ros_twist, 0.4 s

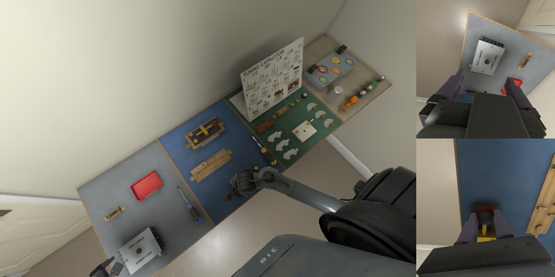R 200 -205 64, 0 0 -100, 97 24 0, 36. L 221 325 219, 11 -9 -99, 99 14 10, 94. Base. Head -36 69. Camera 205 -33 956, 29 -22 -93, -59 -81 0

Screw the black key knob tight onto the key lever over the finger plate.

right_twist: {linear: {x: 0.000, y: 0.002, z: 0.000}, angular: {x: 0.00, y: 0.00, z: 0.30}}
right_gripper: {position: 0.036}
left_twist: {linear: {x: 0.000, y: 0.000, z: 0.000}, angular: {x: 0.00, y: 0.00, z: 0.00}}
left_gripper: {position: 0.094}
cmd_vel: {linear: {x: 0.000, y: 0.000}, angular: {z: 0.000}}
head: {pan: 0.00, tilt: 0.00}
